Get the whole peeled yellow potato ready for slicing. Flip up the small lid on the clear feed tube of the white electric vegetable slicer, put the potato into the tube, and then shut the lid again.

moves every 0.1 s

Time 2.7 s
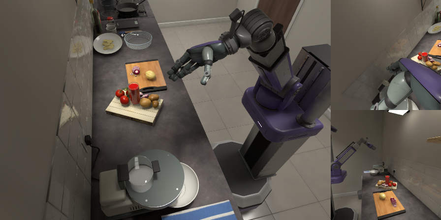C548 R517590361453543423426528561093t515490622i521603619m504605623r487605619l472601598e577581394

R500499502
hold
Ri501500500r500493502l500498501
Ri502500500m501500500r500464501l501481507
Rm502500500r501442485l504457503
Rm502500500r503438464l509439482
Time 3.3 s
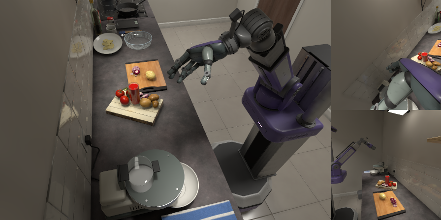C548 R517590361453543423426528561093t515490622i523603619m504605623r487585623l472591603e577581394

Ri501500500r504460461l509450468
Rr503483471
Rl503492483
R500500501l502499495
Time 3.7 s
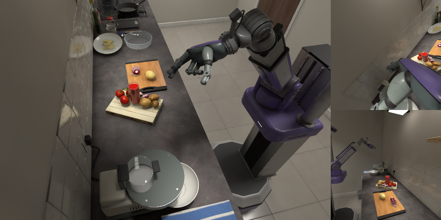C548 R517590361453543423426528561093t515490622i524603619m506605623r491532581l481533574e577581394

R501508498501501500500r500499497l501500497
R503520492503502500500l501500498
R505533486505502500500
R507542482506503501500
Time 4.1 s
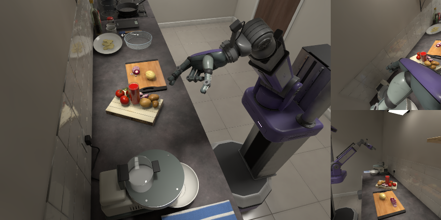C548 R517597358451545425427526563093t515490622i524603619m506605623r491531578l481533571e578587390

R507547480507504501500
R507549479507504501500
R507549479508504500500
R507549479508504500500
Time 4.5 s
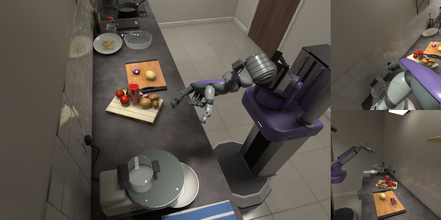C548 R519614351447550432430520569093t515490622i524603619m506605623r491531578l481532571e582602380

R507549479507503500500
R507550479507503500500
R505549479507503500500
R503549479507504500500
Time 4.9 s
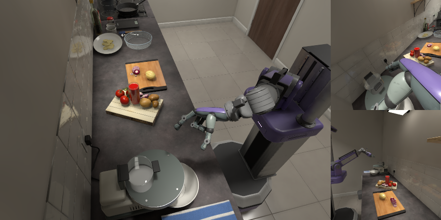C548 R522634342444557440433512574093t515490622i524603619m506605623r491531578l481532571e585618369

R500550480507504500500
R497550480507503500500
R493550481506503500500
R490548482505502500500
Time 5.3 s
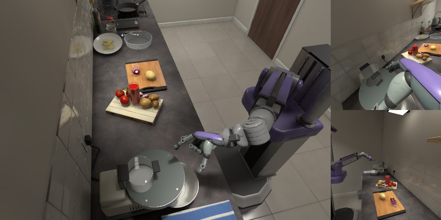C548 R521656333440562449437504578093t515490622i524603619m506605623r491531578l481532571e584634358

R489543485504502500500
R490535489503502500500
R493522494502501499500
R496510498
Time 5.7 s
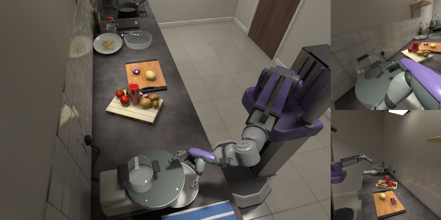C548 R517671328439564454439500580093t515490622i524603619m506605623r491531578l481532571e580645351

hold
hold
hold
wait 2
R501498502
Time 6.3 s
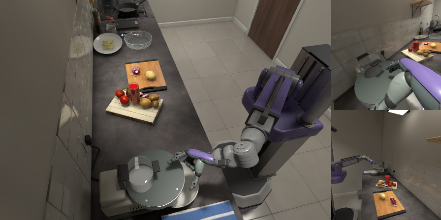C548 R516672328439565454439500579093t515490622i524603619m506605623r491531578l481532571e580646351

R501497502
hold
hold
hold
R491503497
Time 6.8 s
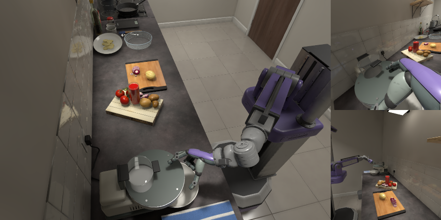C548 R517671328439565454439500579093t515490622i524603619m506605623r491531578l481532571e580645351

R483507492
R477509489
R478507489
R483499492
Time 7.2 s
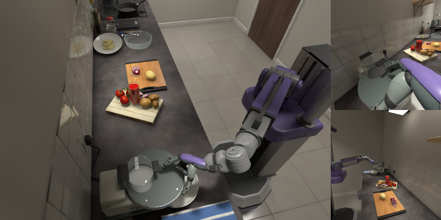C548 R509674324439565454439500579093t515490622i524603619m506605623r491531578l481532571e573648347

R489490495
R495482499
R499477501
R498468502
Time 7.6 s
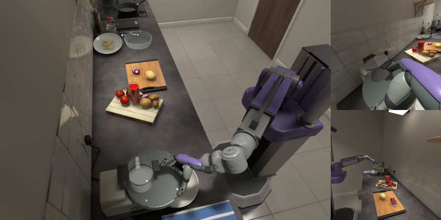C548 R506670322440565454439501580093t515490622i521602620m506605623r491531578l481532571e570643345

R494460501i503502499
R486456499i502502499
R480454498i502502499
R474455497
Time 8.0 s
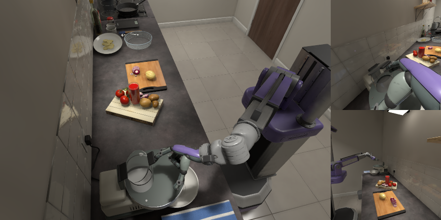C548 R501653322440565454439500580093t515490622i524604619m506605623r491531578l481532571e565629344

R470459496i501501500
R464464494i499500500
R461471492
R459479492
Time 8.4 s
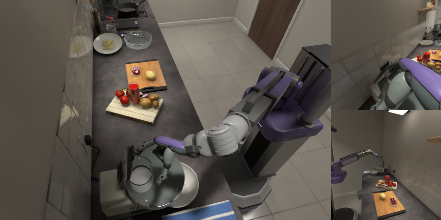C548 R488639319440565454439500579093t515490622i524604619m506605623r491531578l481532571e552617340

R460485493
R465491494
R473495495
R485498498
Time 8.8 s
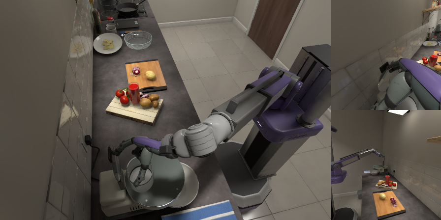C548 R475635316440565454439500579093t515490622i524604619m506605623r491531578l481532571e539613336

hold
hold
hold
hold
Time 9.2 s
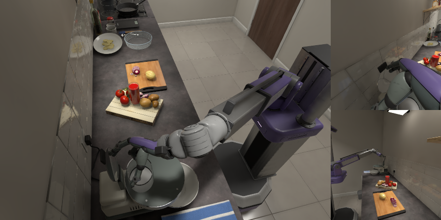C548 R472635316440565454439500579093t515490622i524604619m506605623r491531578l481532571e538613336

hold
R502498501
hold
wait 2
R512499514
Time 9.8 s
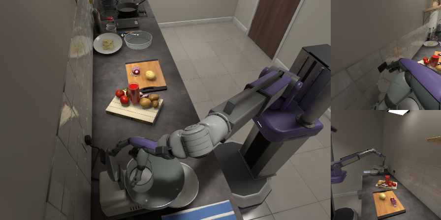C548 R472635316440565454439500579093t515490622i524604619m506605623r491531578l481532571e538613336

R522500528500501500500
R521502544500503500500
R509505553500506500500
R494509556500509500500
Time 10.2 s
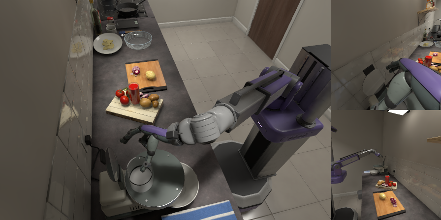C548 R478636330438565456442500582093t515490622i524604619m506605623r491531578l481532571e545615348

R483511556500512500500
R478511555500512500500
R478511555500512500500
R481511556500512500500
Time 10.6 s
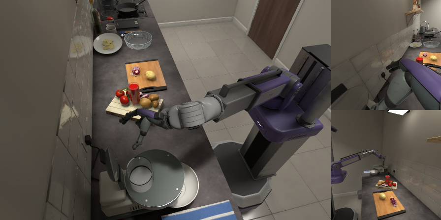C548 R471641352432564466455500589093t515490622i524604619m506605623r491531578l481532571e539619361

R482512556500513500500
R484512557500513500500
R486511557501513499500
R488511559501513499500
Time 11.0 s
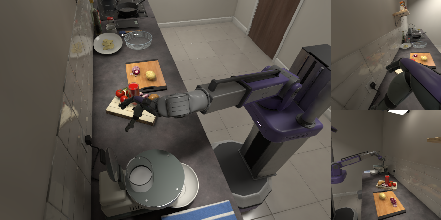C548 R464646374427565478471501596093t515490622i524604619m506605623r491531578l481532571e532623373

R489511558500512500500
R491512559500513500500
R493512559500513500500
R494512560501513500500
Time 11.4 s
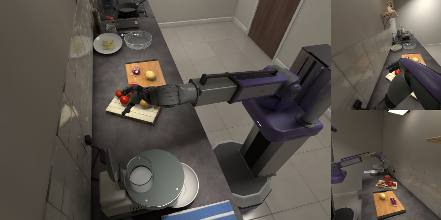C548 R460651397425565490487501599093t515490622i524604619m506605623r491531578l481532571e526627386

R496512560500513500500
R498512559500513500500
R500512559500513500500
R502511559500513499500
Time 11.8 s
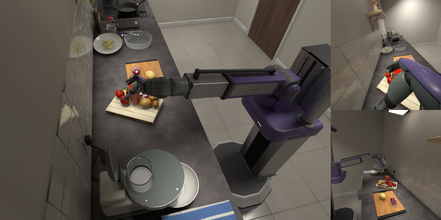C548 R459656421424565503504501600093t515490622i524604619m506605623r491531578l481532571e522632400

R504512559500513499500
R506512559501513500500
R508513559501513500500
R510512559500513500500
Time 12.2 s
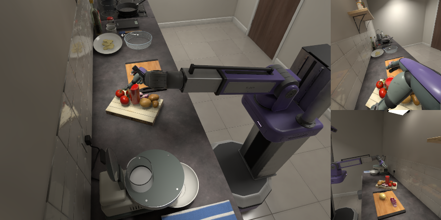C548 R461661444426565516521500598093t515490622i524604619m506605623r491531578l481532571e519636414

R511512558500513500500
R513512557500513500500
R515513557500514499500
R517512557500514499500
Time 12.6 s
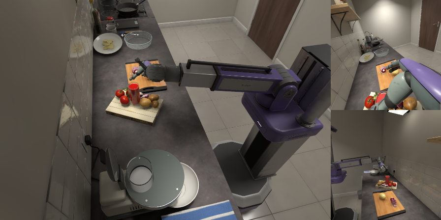C548 R466667467430566528538501592093t515490622i524604619m506605623r491531578l481532571e518640429

R518512556500513500500
R520513555500513500500
R522513554500514499500
R524513553500514499500
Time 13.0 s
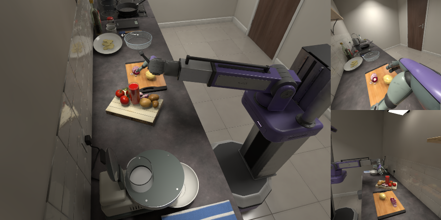C548 R473671487435566539552501586093t515490622i524604619m506605623r491531578l481532571e518645444

R526514552500514500500
R527518551500513500500
R525523548501512500500
R521532543501511499500
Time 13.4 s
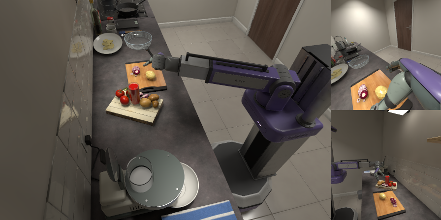C548 R484679510444566550568501574093t515490622i524604619m506605623r491531578l481532571e520651459

R516541538500510499500
R509549529500507500500
R503552521500504500500
R498547512
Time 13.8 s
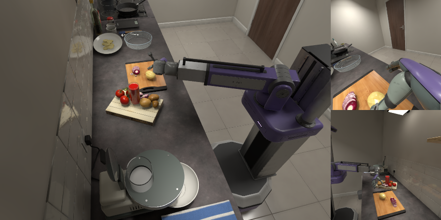C548 R489695521449566556574500567093t515490622i524604619m506605623r491531578l481532571e519666469

R497536507
R498521503
hold
hold
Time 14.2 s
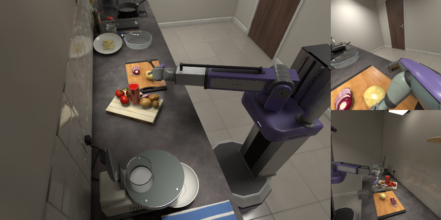C548 R488708524450566556575500566093t515490622i524604619m506605623r491531578l481532571e518675470

hold
hold
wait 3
R500500499
hold
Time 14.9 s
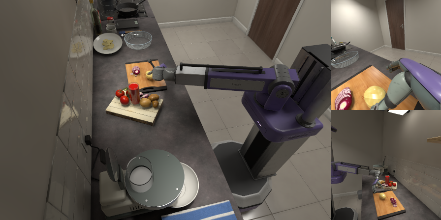C548 R488708524450566556575500566093t515490622i524604619m506605623r491531578l481532571e518675470

hold
hold
R495510502t500504500i500497502m500497500
R490521505t500507500i500494502m500493500
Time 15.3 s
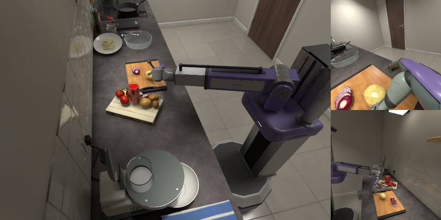C548 R486710524450566556575500566093t515492622i524603619m506604623r491531578l481532571e517676470

R486527507t500510500i500491503m500490500
R487525508t500511500i500492502m500489500
R489521509t500511500i500494502m500489500
R491516509t500511500i500493502m500489500
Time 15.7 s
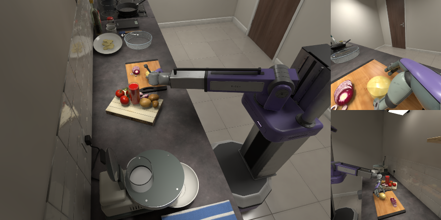C548 R481720528450566556575500566072t515505622i524593622m506590623r491531578l481532571e512685473

R496509506t500510500i500491501m500489500
Rt500504500i500489501m500488500
R501500501t500494500i500489500m500495500
Rt500495500i500501500m500499500
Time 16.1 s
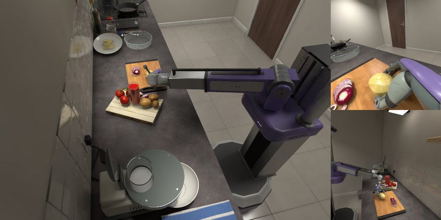C548 R480722529450566556575500566059t515507622i524581623m506580623r491531578l481532571e510687475

Rt500504500i500501500m500499499r500500498l501500499
Rt500514499i499497500m500494499r500499496l502499496
Rt500517498i499492500m500491498r500499496
Rr500499496l502499496
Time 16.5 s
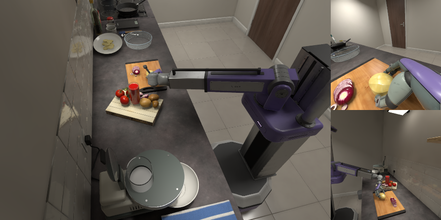C548 R480722529450566556575500566055t515511622i523582623m506580623r492530575l483531567e510687475

Rt501515498i500492500m500488498r500499496l502499496
Rr500499496l501499496
Rr500499496l501499496
R501492500r500499496l501500496
R501479500t500515498r500499496
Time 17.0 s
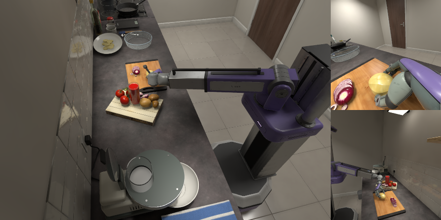C548 R480721529450566556575500566055t516511623i524581623m506579623r492529570l483530561e510686475

R500464499r500499496l501500497
R500451497r500499496l500500498
R497443493500499500500
R494441487500497500500r500500496l500501499
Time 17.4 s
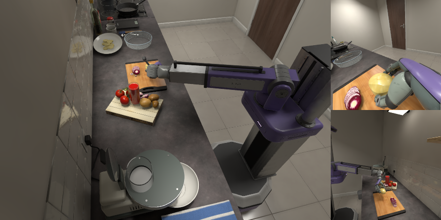C548 R480704528450567556575500567055t515510623i524581623m506579623r492528567l483530558e510671474

R490445478500495501500
R486451469501494501500
R483458461501492501500
R480466455501491500500
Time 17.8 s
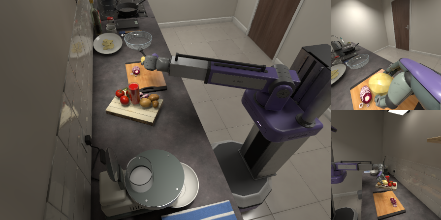C548 R474684516446566552569500572055t515510623i524581623m506579623r492528565l483531557e509655465

R480474451500490500500
R481479449500489500500
R483480447500489501500
R484481445500489501500
